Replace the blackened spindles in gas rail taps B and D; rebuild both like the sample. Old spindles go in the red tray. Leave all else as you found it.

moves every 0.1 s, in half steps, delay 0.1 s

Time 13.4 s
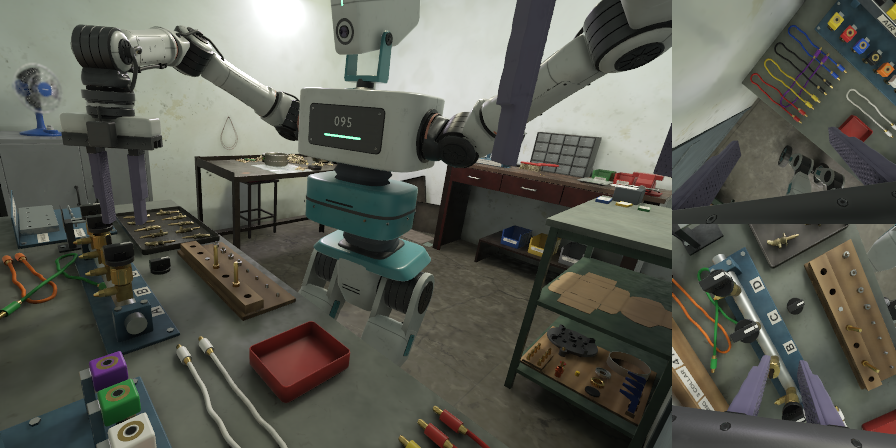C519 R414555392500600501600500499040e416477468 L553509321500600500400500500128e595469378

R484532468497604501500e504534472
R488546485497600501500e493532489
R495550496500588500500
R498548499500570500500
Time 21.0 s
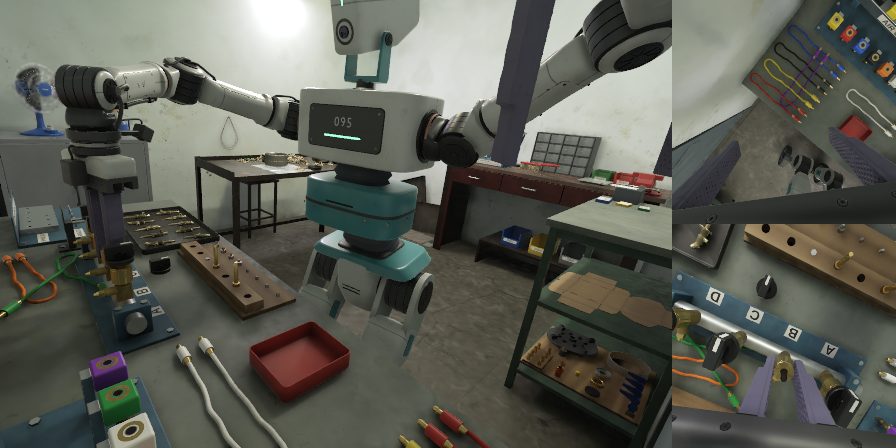C519 R411569387500600500590500457027e414493461 L553509321500600500400500500128e594469378

R501500498500382500500
R501500498500382500500e499502502
R501500498500384500500
R501500498500384500500
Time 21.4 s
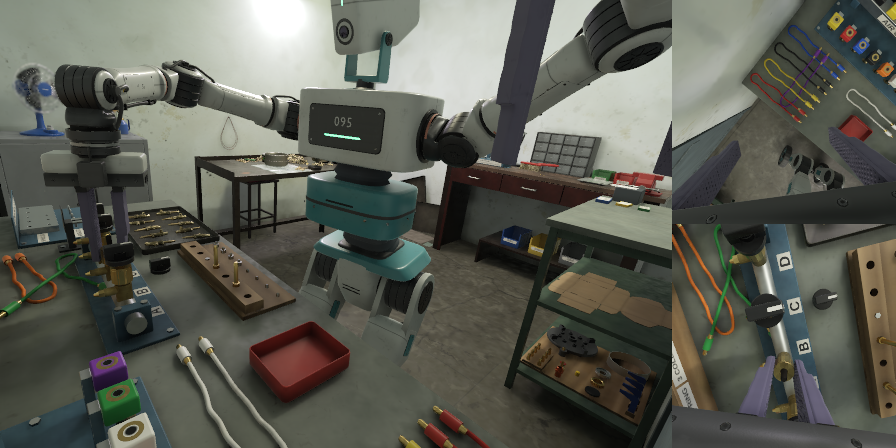C519 R411569387500600500590500543027e413495462 L553509321500600500400500500128e594469378

R501500498500382500500
R501500498500382500500
R501500498500384500500
R501500498500384500500
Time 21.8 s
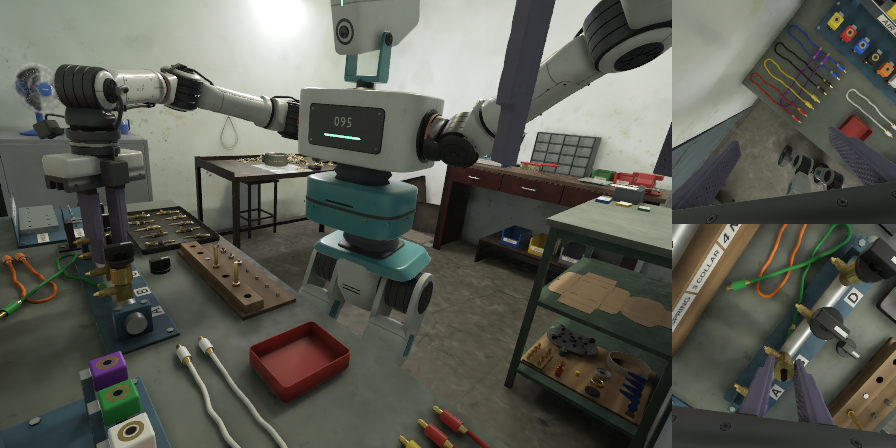C519 R411569387500600500524500597027e412497462 L553509321500600500400500500128e594469378

R501500498500382500500
R501500498500382500500
R500500500500384500500e500498500
R500500500500390500513
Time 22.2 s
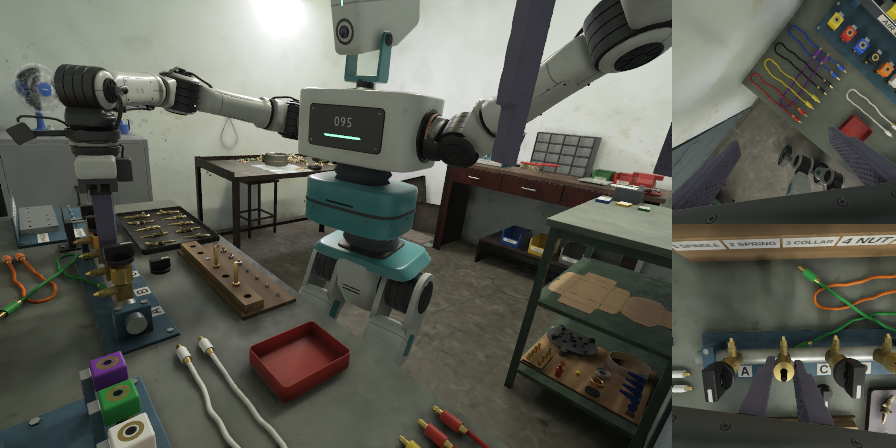C519 R411569386500600500439500579027e412500462 L553509321500600500400500500128e594469378

R500500500500426500500
R500500500500466500500
hold
hold
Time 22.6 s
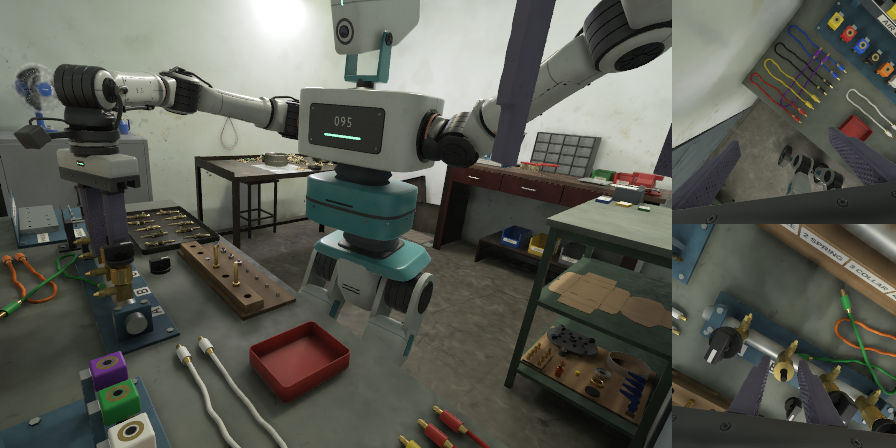C519 R411569386500600500410500544040e412499462 L553509321500600500400500500128e595469378

hold
hold
R502500501500548500500
R500500500500598500500
R500500500500616500500
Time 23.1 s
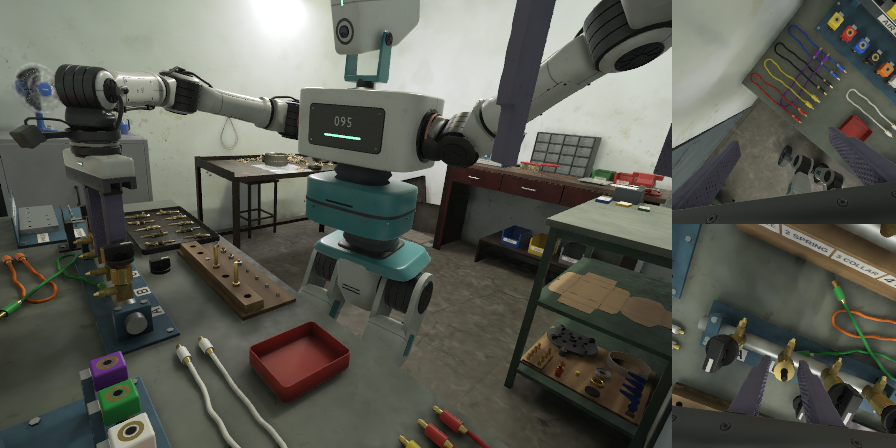C519 R411569387500600500424500565040e412499462 L553509321500600500400500500128e595469378

R500500500500616500500
R500500500500616500500
R500500500500618500500
R500500500500618500500e504486500
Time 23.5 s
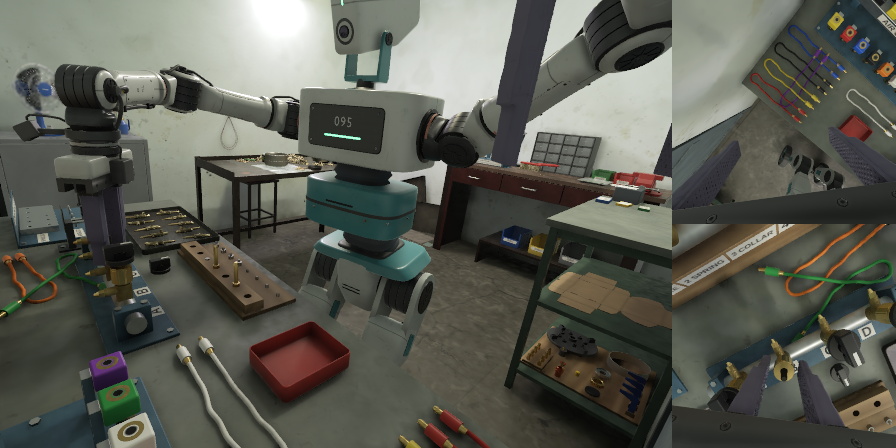C519 R411569387500600500503500600040e412498462 L553509321500600500400500500128e595469378

R501500498500616500500
R500498500500616500500
R500500500500616500500
R500500500500616500500
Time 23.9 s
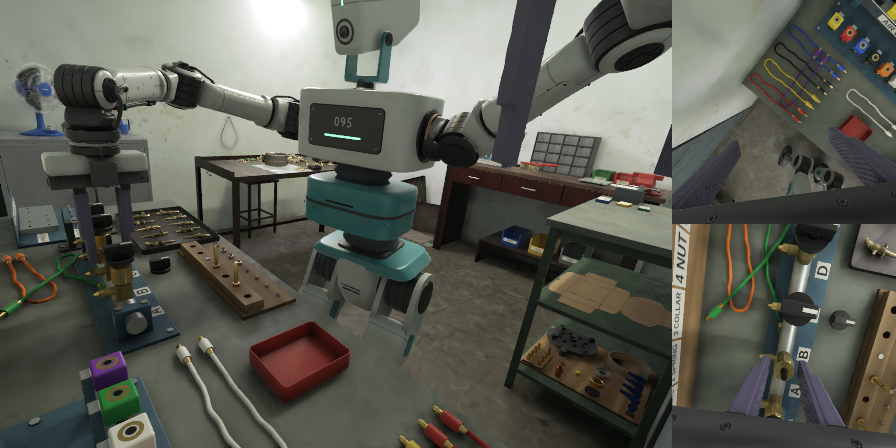C519 R411569387500600500579500561040e413496461 L553509321500600500400500500128e594469378

R500500500500618500500
R500500500500618500500
R500500500500616500500
R500500500499616502500e504484500
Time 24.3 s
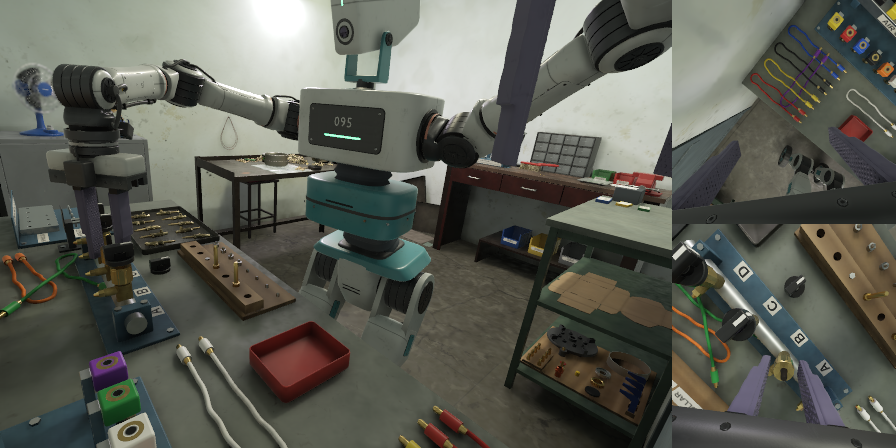C519 R411569386501600500597499476040e414495461 L553509321500600500400500500128e594469378

R500500500499616502500
R500500500500616500500
R500500500500616500500
R500500500500618500500
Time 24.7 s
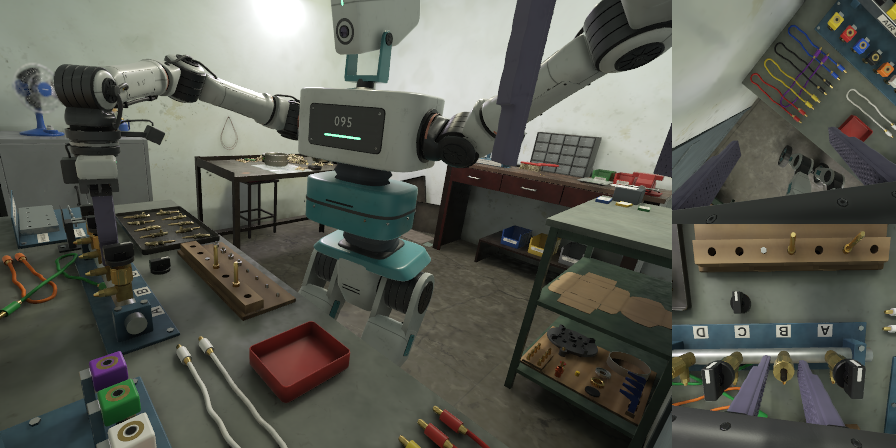C519 R411569386500600500543500410040e414492461 L553509321500600500400500500128e595469378

R500500500500618500500e508486496
R500500500500616500500
R500500500500616500500
R500500500500616500500
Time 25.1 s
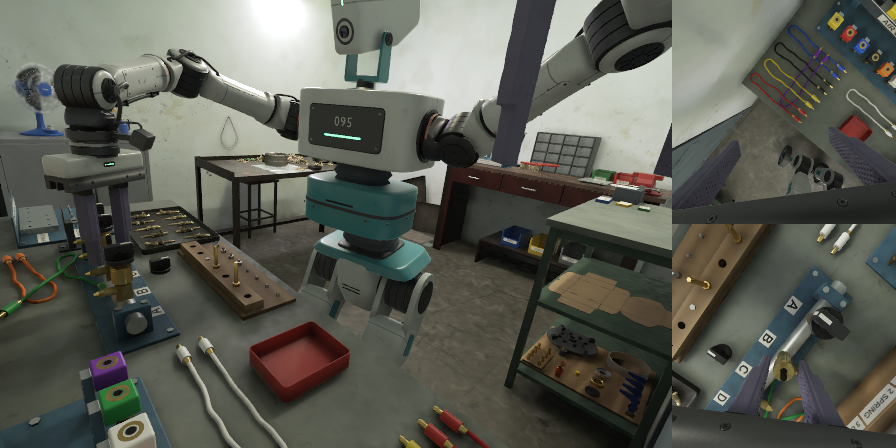C519 R411569386500600500457500410040e416490461 L553509321500600500400500500128e595469378

R500498500500610500460
R500500500500574500500
R500500500500524500500
R500500500500460500500
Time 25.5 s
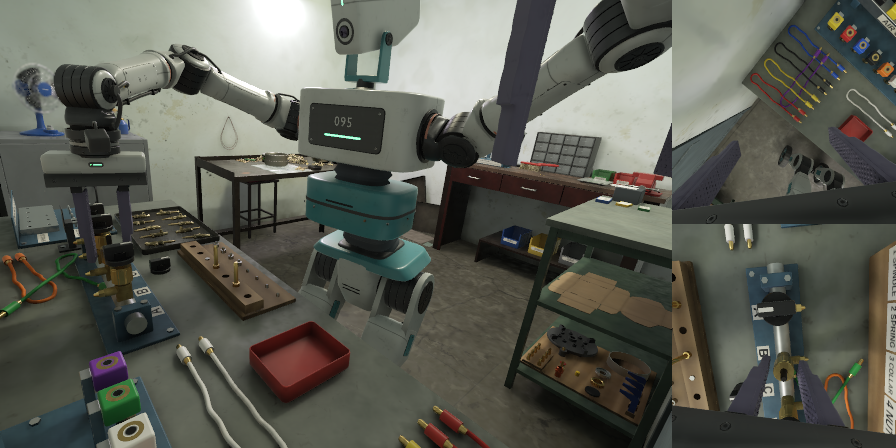C519 R411569386500600500411500455034e417487460 L553509321500600500400500500128e595469378

R500500500500410500500
R500498500500388500500e496508500
R500498500500384500500
R500498500500382500500
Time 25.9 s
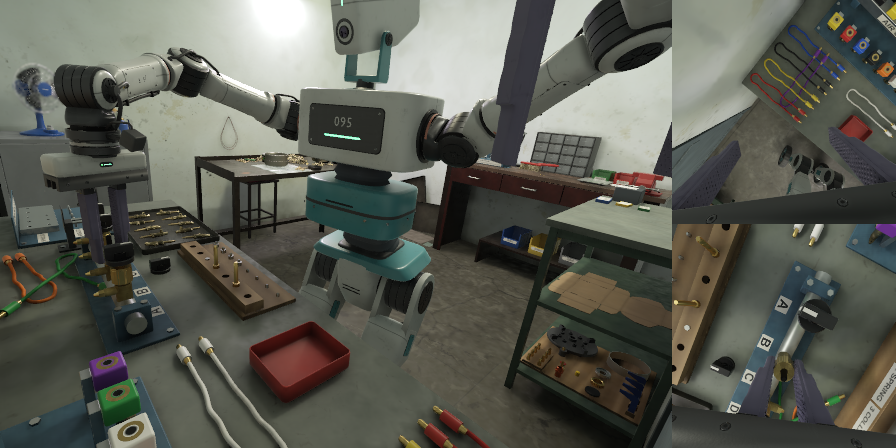C519 R411569386500600500458500409027e416489461 L553509321500600500400500500128e594469378

R500498500500382500500
R500498500500384500500
R500498500500384500500
R500498500500382500500
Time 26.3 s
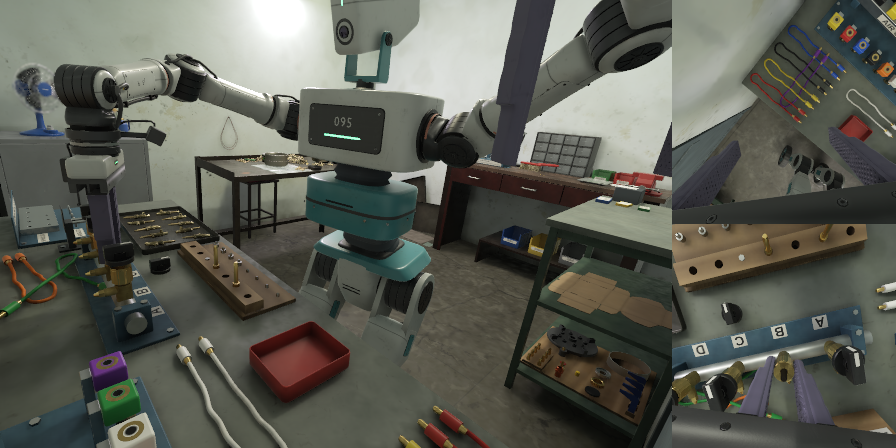C519 R411569387500600500544500410027e415492461 L553509321500600500400500500128e594469378

R501498498500382500500
R501498498500384500500e501504498
R501498498500384500500
R501498498500384500500
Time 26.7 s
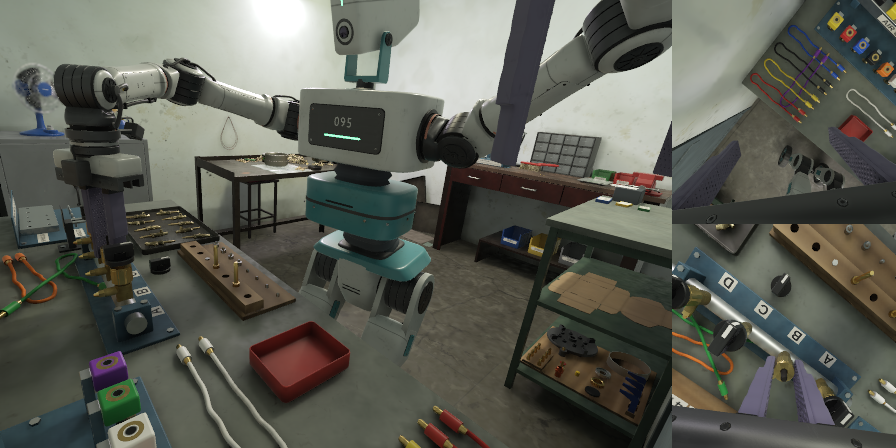C519 R411569387500600500597500478027e414494461 L553509321500600500400500500128e594469378

R501498498500382500500
R501498498500382500500
R501498498500384500500
R501498498500384500500
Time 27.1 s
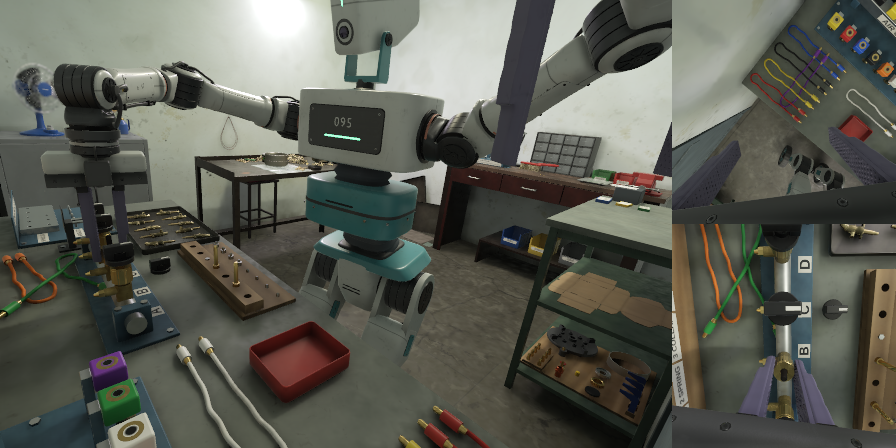C519 R411569387500600500579500562027e413496461 L553509321500600500400500500128e594469378

R501498498500382500500
R501500498500382500500e500502500
R501500498500384500500
R501500498500384500500
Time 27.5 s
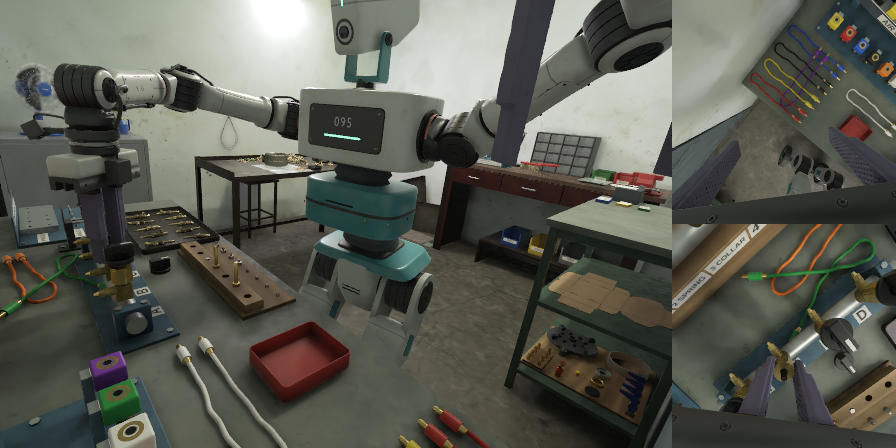C519 R411569387500600500501500600027e412498462 L553509321500600500400500500128e594469378

R501500498500382500500
R503500499500382500500
R500500500500390500513
R500500500501428498500
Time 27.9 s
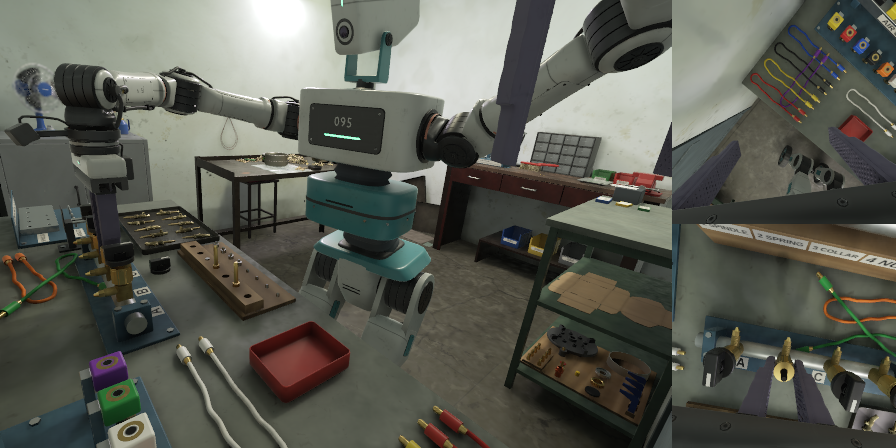C519 R411568386500600500424500564027e412500462 L553509321500600500400500500128e594469378

R500500500500468500500
R500500500500488500500
R500500500
hold
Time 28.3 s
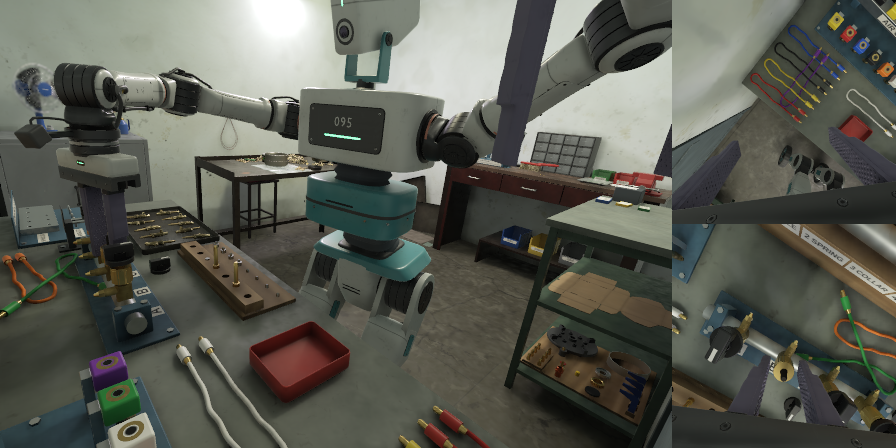C519 R411568386500600500410500543040e412500462 L553509321500600500400500500128e594469378

hold
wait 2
R500500500500550500500
R500500500500600500500e502488501
R500500500500616500500
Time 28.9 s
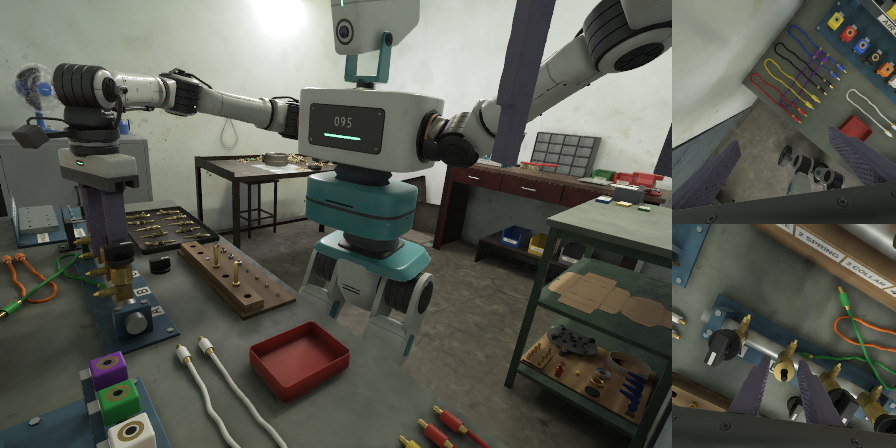C519 R411568386500600500418500557040e412500461 L553509321500600500400500500128e594469378

R500500500500616500500
R500500500500616500500
R500500500500616500500
R502500501500616500500
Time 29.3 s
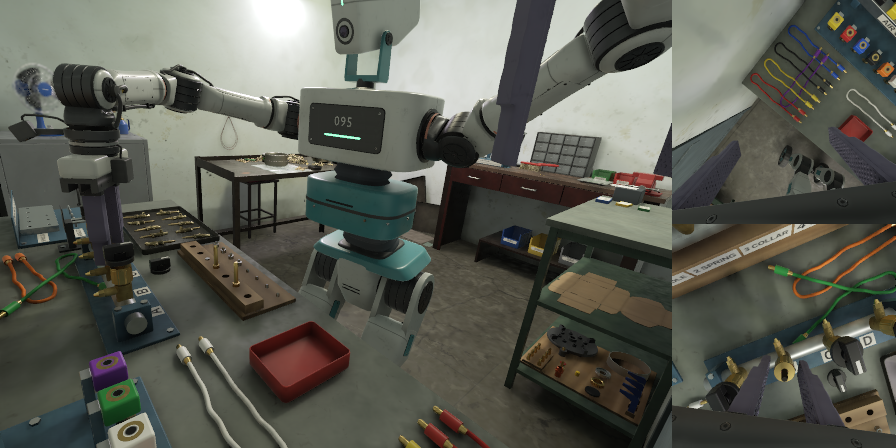C519 R411568386500600500492500600040e412498461 L553509321500600500400500500128e595469378

R500500500500618500500
R500500500500618500500e504486500
R500498500500616500500
R500498500500616500500
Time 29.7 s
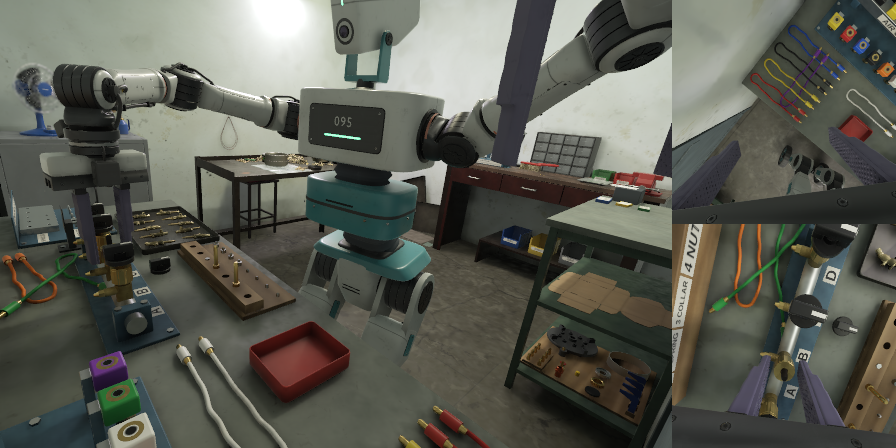C519 R411569386500600500572500569040e413496461 L553509321500600500400500500128e595469378

R500500500500616500500
R500500500500616500500
R500500500500616500500
R500500500500618500500
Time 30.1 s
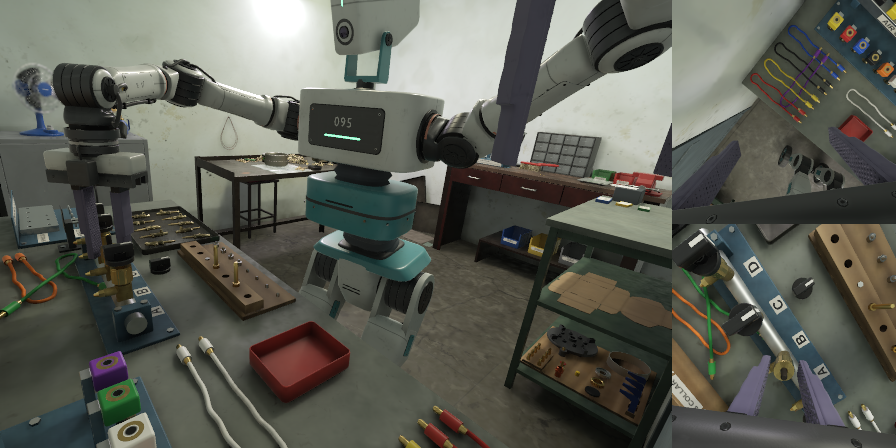C519 R411568386501600500599499488040e414495461 L553509321500600500400500500128e594469378

R500500500500618500500
R500500500502616501500e510482497
R500500500502616501500
R500500500500616500500
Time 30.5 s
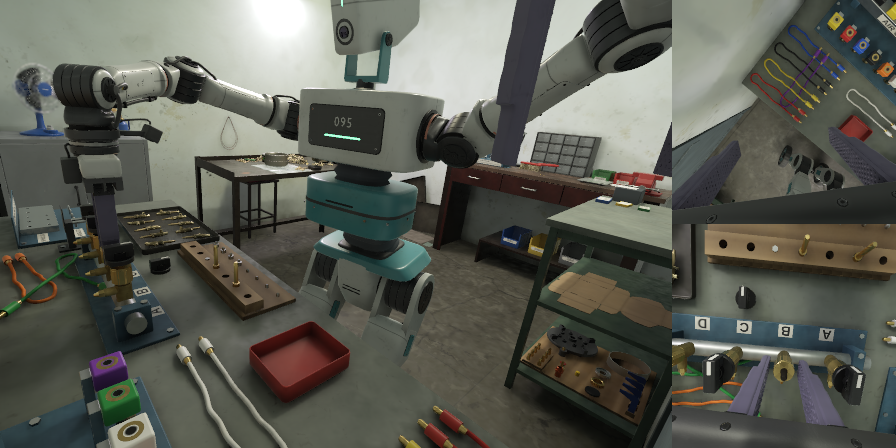C519 R411568386500600500553500415040e415492461 L553509321500600500400500500128e594469378

R500500500500616500500
R500500500500616500500
R500500500500616500500
R500500500500618500500
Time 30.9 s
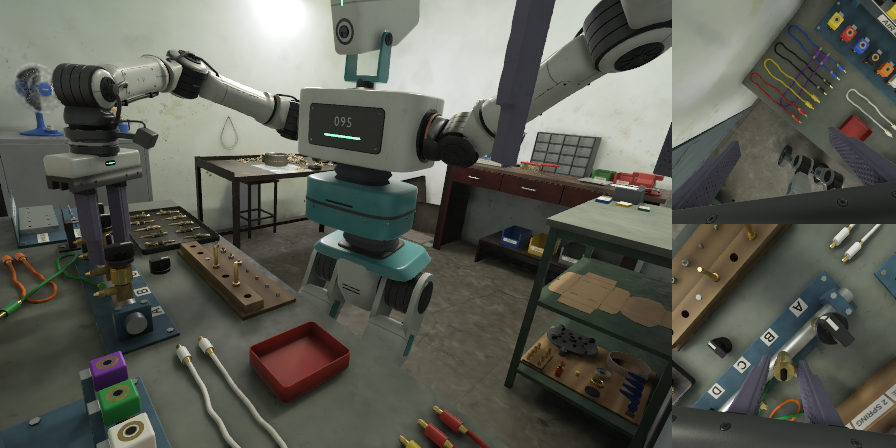C519 R411568386500600500467500405040e416490461 L553509321500600500400500500128e595469378

R500500500502610501460
R500500500502572501500
R500500500500526500500
R500498500500464500500
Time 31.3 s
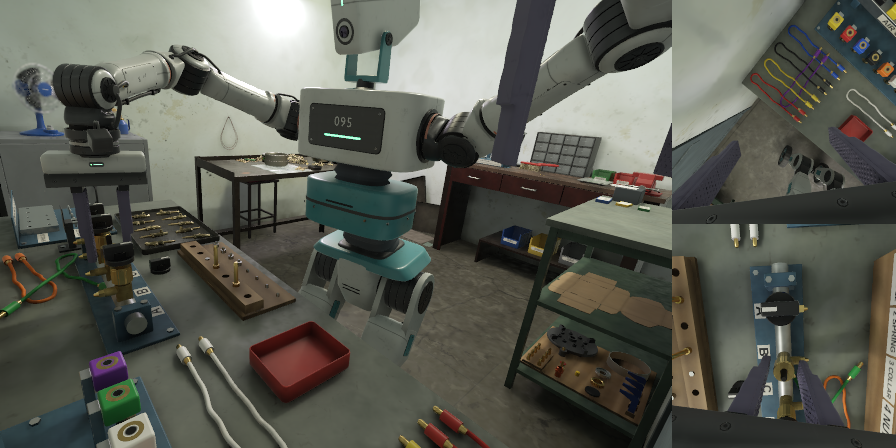C519 R411568386500600500412500453040e417488460 L553509321500600500400500500128e595469378

R500496500500412500500
R500496500500392500500
R500494500500388500500e496504505
R500494500500388500500
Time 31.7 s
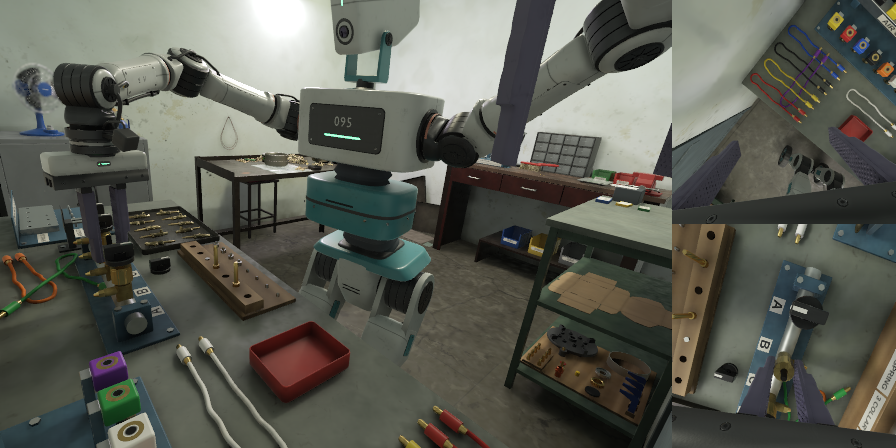C519 R411568386500600500446500416027e416489460 L553509321500600500400500500128e595469378

R500492500500388500500
R500492500500388500500
R500492500500388500500
R498492499501388498500
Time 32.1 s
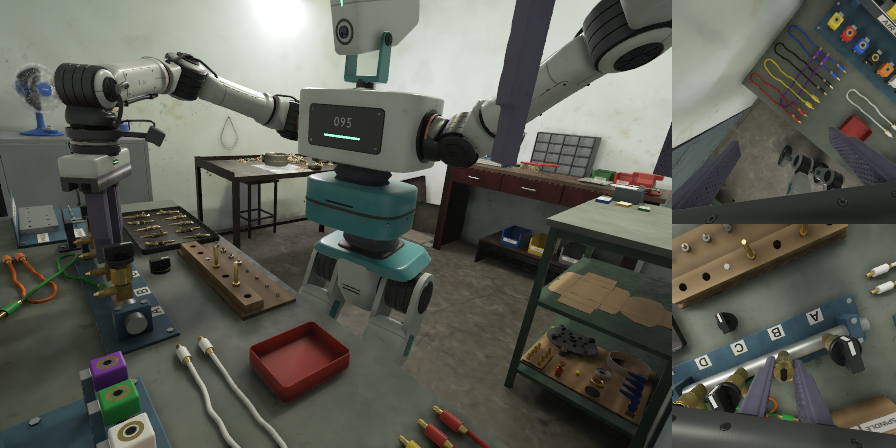C519 R411568387500600500528500404027e415491461 L553509321500600500400500500128e594469378

R499492497501388498500
R499492497500388500500
R501492498498388499500e499498504
R501492498498388499500
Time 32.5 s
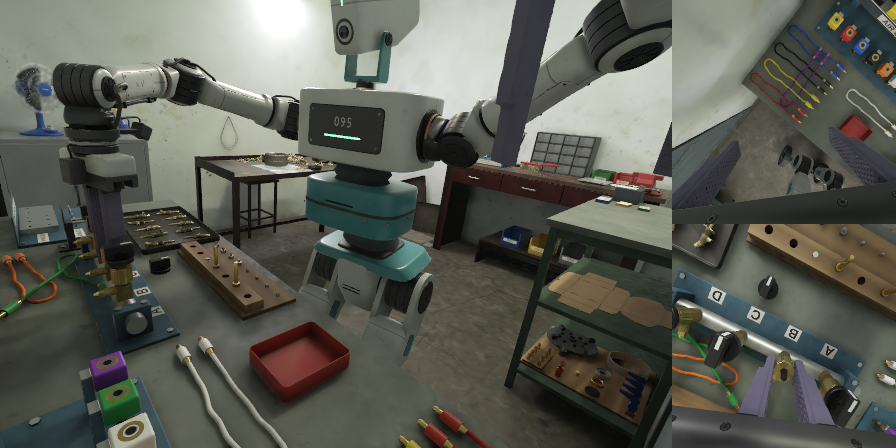C519 R411568387500600501591500459027e414494461 L553509321500600500400500500128e594469378

R501492498498386499500
R501492498498386499500
R501492498498388499500
R501492498498388499500
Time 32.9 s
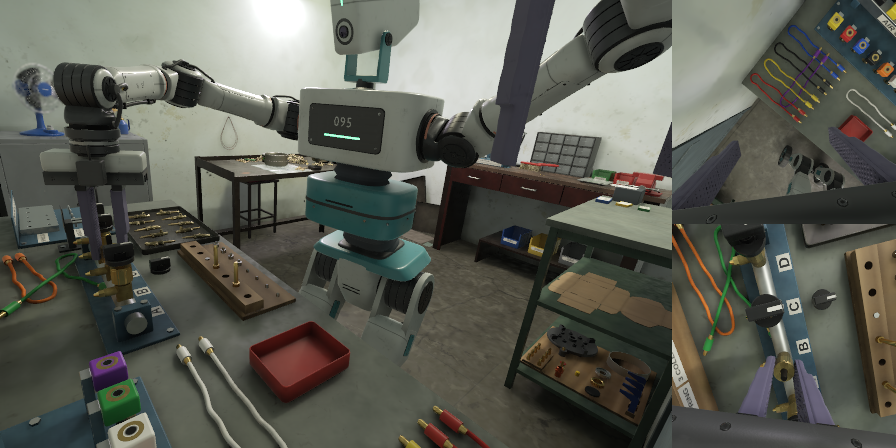C519 R411568387500600501591500542027e413495461 L553509321500600500400500500128e594469378

R501492498500388500500
R501492498501388498500
R501492498499388497500
R501494498501388498500
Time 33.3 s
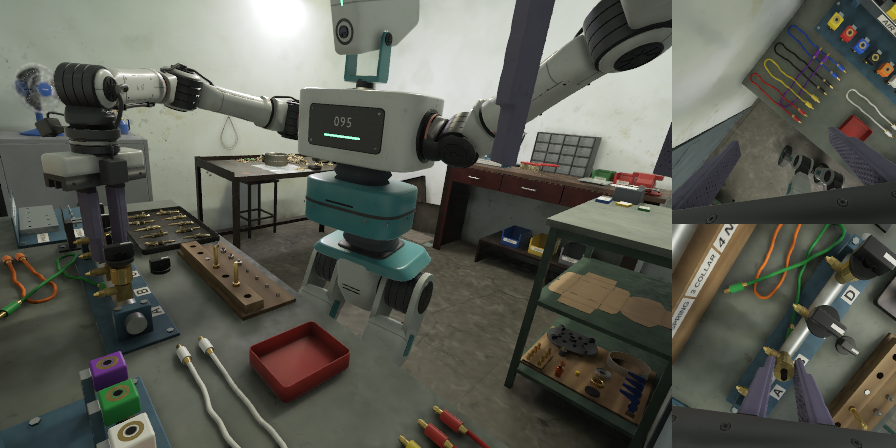C519 R411568387500600500528500596027e412498462 L553509321500600500400500500128e594469378

R503494499500388500500e501500498
R503494499500388500500
R502494501500386500500
R502498501500386500500
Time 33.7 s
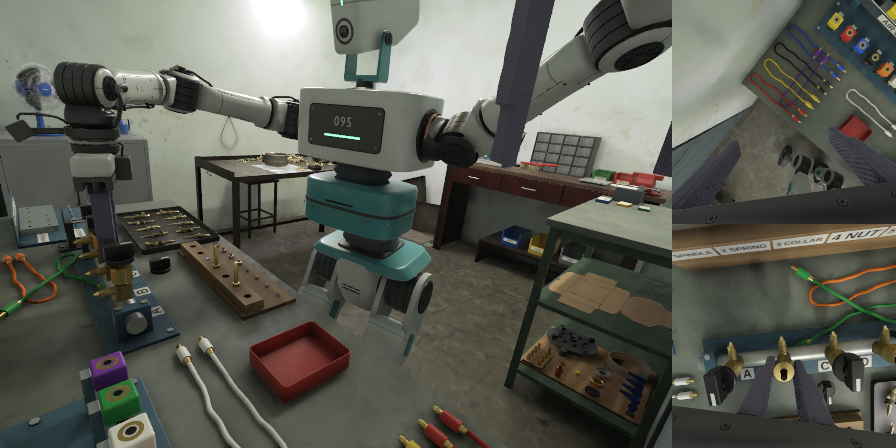C519 R411567386500600500446500584027e412499462 L553509321500600500400500500128e595469378

R500502500501396498500
R500502500500436500500
R499502502500478500500
hold
